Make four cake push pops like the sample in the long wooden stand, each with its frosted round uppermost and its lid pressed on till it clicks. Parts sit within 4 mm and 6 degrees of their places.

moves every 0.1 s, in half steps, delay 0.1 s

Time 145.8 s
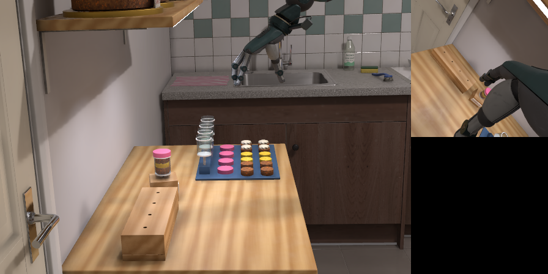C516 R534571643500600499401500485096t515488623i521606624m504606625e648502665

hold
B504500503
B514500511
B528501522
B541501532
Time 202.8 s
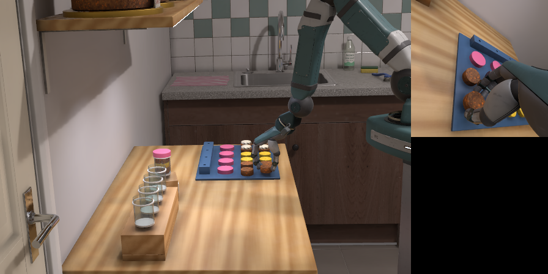C516 R544651711500600500417500556032t515522624i521570625m504570625e590515685

R455454431500478500500
R445462417500474500500
R441468411500474500500i500496499m500498499
R439472409498474500500t500505499
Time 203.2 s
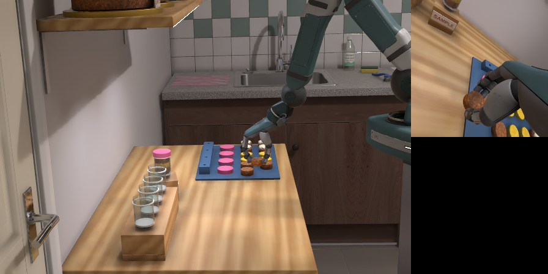C516 R535641697500600501409500542032t516523624i521570625m504570625e594508675

R439472407498474500500t500506499m500497499
R439472407498476500500
R439472407498476502500m500498500
R439472405500476502500
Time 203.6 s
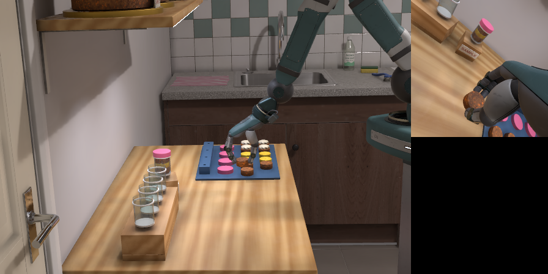C516 R522635678501600500403500524031t516523624i521569625m504569625e593506665

R441472405500476500500
R441472407498478500500
R441472407498480500500
R441472407498480500500
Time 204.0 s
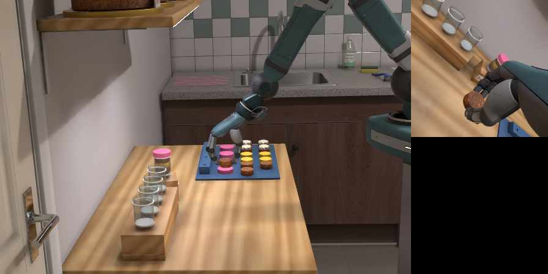C516 R510629658500600501400500507031t516523624i521569625m504569625e592506657

R441472407500480502500
R443474407500482502500
R443472407498484500500
R441472409498484500500
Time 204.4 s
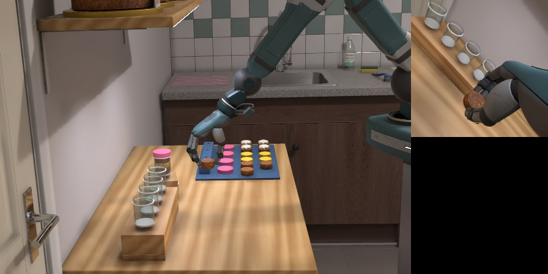C516 R497623638500600501400500492030t516523624i521569625m504569625e588508649

R441474409500484502500
R443480407500484502500
R443482407498486500500
R441486407498488500500
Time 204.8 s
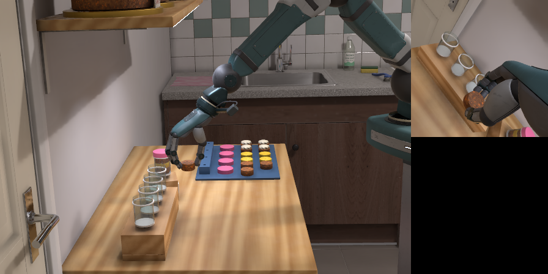C516 R484618619500600501402500480030t516524624i521569625m504569625e583513642

R441490407500488502500
R441496407500488502500
R441498407500488502500
R443500411500490502500
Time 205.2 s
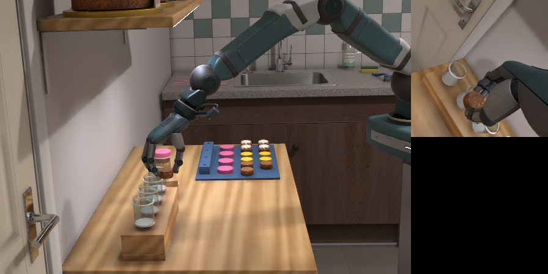C516 R471616598501600500404501471030t516524624i521569625m504569625e575523634

R447502417498490502500
R459506437i500496500m500497499
R473508456500496502500
R486504478
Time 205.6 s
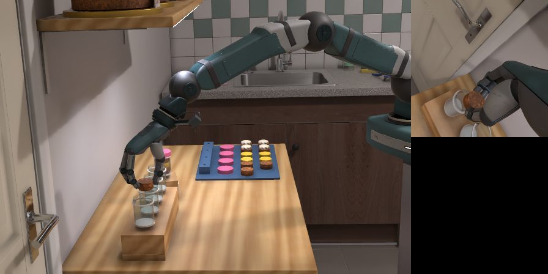C516 R461617583501600500406501465030t516524624i521569625m504569625e567539626

hold
hold
hold
R500506500500500500500
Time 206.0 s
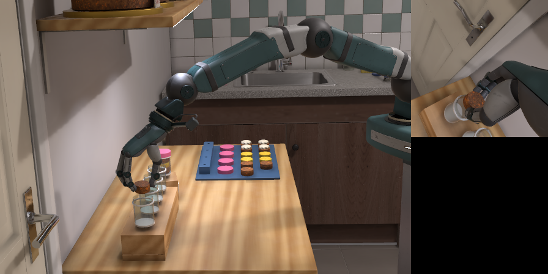C516 R460618581500600500407500464030t516524624i521568626m504568625e565542625

R500514500
R500516500
R500516500
R500516500
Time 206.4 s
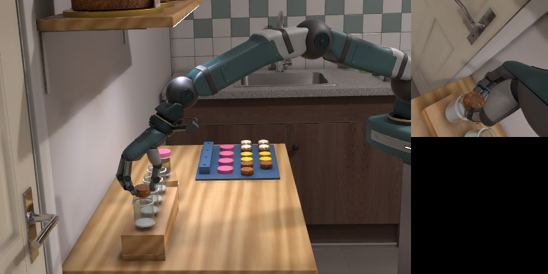C516 R460620581500600500407500464029t516524624i521568626m504568625e565543625

R500516500t500504499i500498499
Rt500501500i500499500m500499500
Rt500499500i500501500m500501500
Rt500497500i500503500m500504500
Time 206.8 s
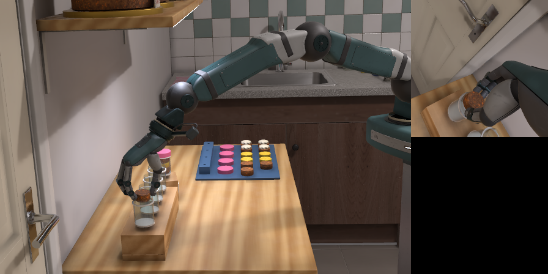C516 R460623581500600500407500464030t516523624i521568626m504568625e565544624

Rt500495500i500505500m500506500
R500500500t500491500i500511500m500509500
Rt500494500i500509500
hold
